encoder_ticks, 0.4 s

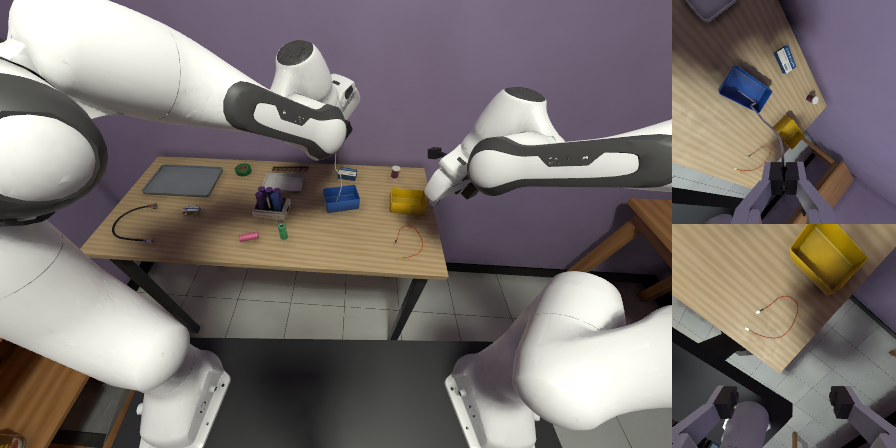R joints 50 -36 -43 156 -21 46 -189, 446 -284 220, 11 17 -98, 57 -82 -8, 80. L joints 18 2 16 123 -2 25 86, 588 3 302, 43 -28 -86, 65 -56 51, 3. Camera -86 1 711, 65 1 -76, 1 -100 0
2617,1641,1557,3820,1805,2568,-102,80,2251,2071,2233,3445,2027,2328,3021,3

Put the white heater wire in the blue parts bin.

2617,1640,1559,3820,1805,2569,-100,80,2282,2177,2232,3393,1968,2363,3129,0
